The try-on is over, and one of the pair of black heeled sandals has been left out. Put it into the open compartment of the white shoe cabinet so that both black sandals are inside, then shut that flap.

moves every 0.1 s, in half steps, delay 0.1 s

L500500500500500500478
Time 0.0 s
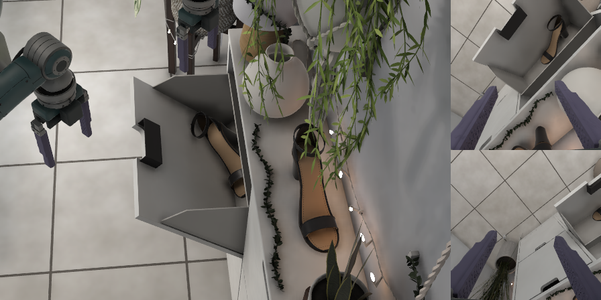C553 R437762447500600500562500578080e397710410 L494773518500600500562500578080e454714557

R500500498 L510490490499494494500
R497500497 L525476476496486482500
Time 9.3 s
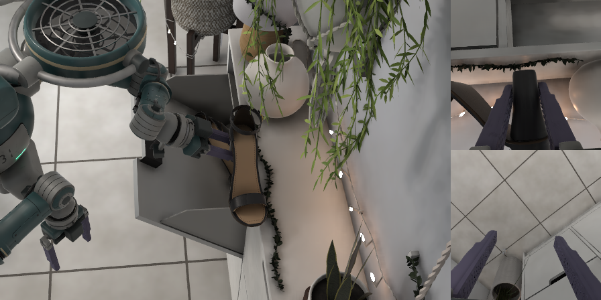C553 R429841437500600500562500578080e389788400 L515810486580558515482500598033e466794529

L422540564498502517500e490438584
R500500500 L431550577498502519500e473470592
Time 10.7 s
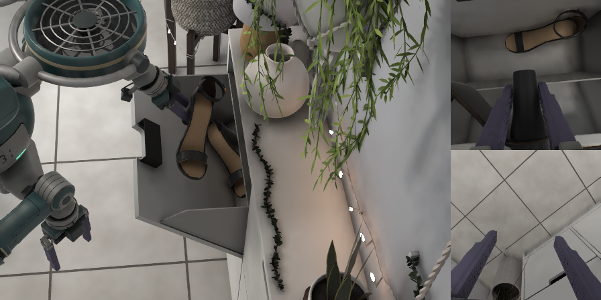C553 R429842437500600500562500578080e389788400 L492842535558581507489499599033e433768574

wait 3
L502500498
hold
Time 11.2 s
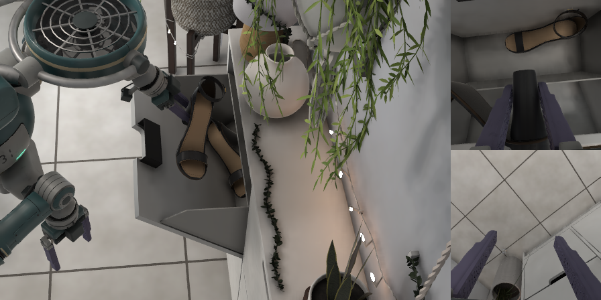C553 R429842437500600500562500578080e389788400 L492842534558581507489499599033e433768574

L502498500
hold
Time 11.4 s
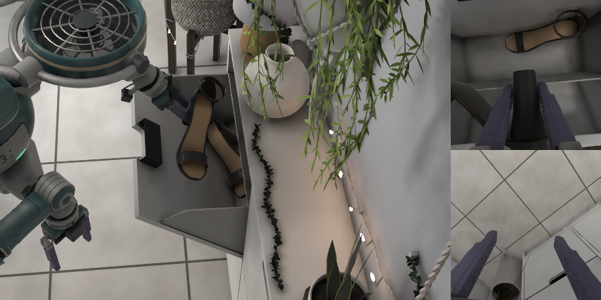C553 R429842437500600500562500578080e389788400 L492842534558581507489499599033e433768574

hold
L498526498497500507500
L496556499497500515500
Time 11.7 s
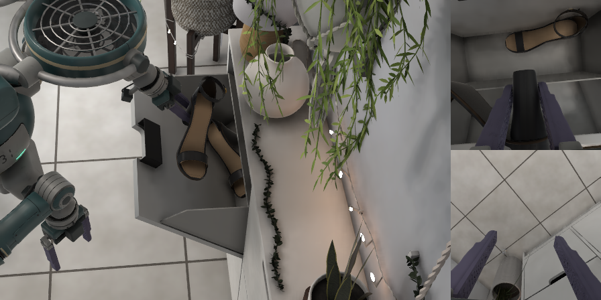C553 R429842437500600500562500578080e389788400 L492842534558581507489500599033e434769573

L496580499497500523500
L494594499496500530500
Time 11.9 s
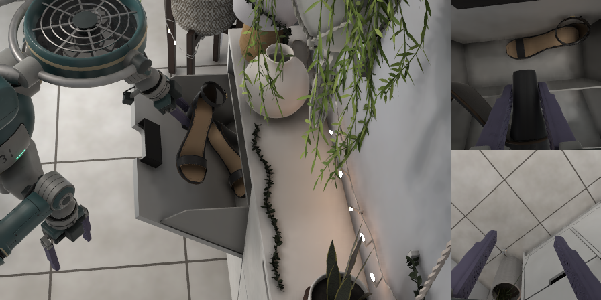C553 R429842437500600500562500578080e389788400 L491850534552585506489500599033e438771572

L491600498496498530500
L493598497496498528500
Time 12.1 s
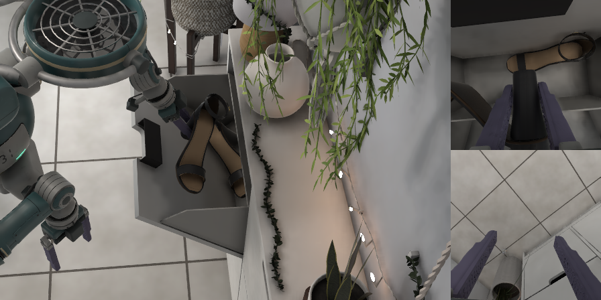C553 R429842437500600500562500578080e389788400 L491861534541591505489499599033e444776569

L502594500495500526500
L517586502496500519500
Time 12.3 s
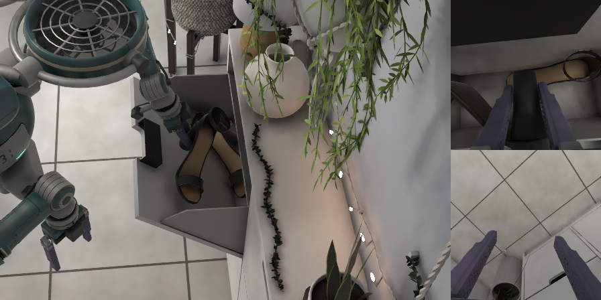C553 R429842437500600500562500578080e389788400 L490872534531595504489499599033e448781566

L538572504498498511500
L553560507
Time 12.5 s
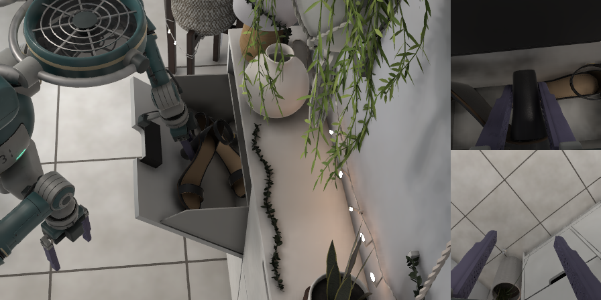C553 R429842437500600500562500578080e389788400 L492882534525597503489500599033e452787561

L559552507502498498500
L559550509503496497500
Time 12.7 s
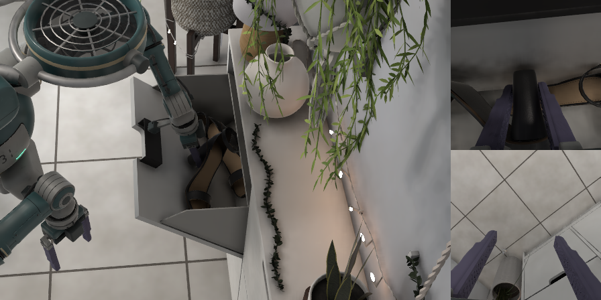C553 R429842437500600500562500578080e389788400 L498888535524597503488499599033e455793557

L557550508503496495500
L553546507503498493500
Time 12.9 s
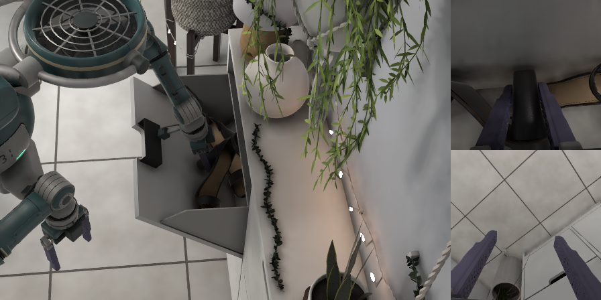C553 R429842437500600500562500578080e389788400 L505894535524597505486498599033e457799551

L544540506504498489500
L536534506504498489500
